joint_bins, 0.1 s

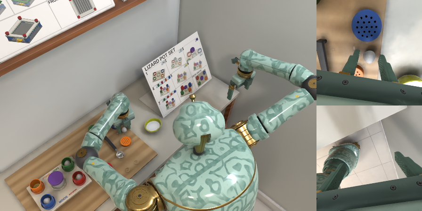R joints 40 130 -26 124 152 -94 39, 305 -458 185, -1 1 -100, 0 -100 -1, 110. L joints 90 18 -77 84 119 -121 104, 542 64 29, 0 0 -100, -2 -100 0, 43. Torso joints 259. Base. Camera -231 405 1199, 52 -37 -77, -58 -81 0

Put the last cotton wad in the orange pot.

128 128 128 128 128 128 128 255 128 128 128 128 128 128 128 55 128 128 128 128
